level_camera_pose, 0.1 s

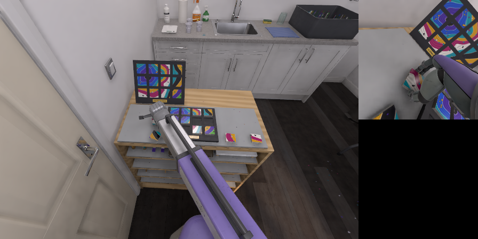R -138 718 608, 0 100 0, -21 0 98, 51, tips 15 14 122, 24 79 123, 6 80 123, -9 31 76, -18 31 67. Base. Camera 751, 0 76 65, 100 0 0
R466680402500600500479500598051t500500500i500500500m500500500r500500500l500500500 B500500500

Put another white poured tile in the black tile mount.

R466676402500600500479500598036t501515498i499490499m500491498r500499496l502500496
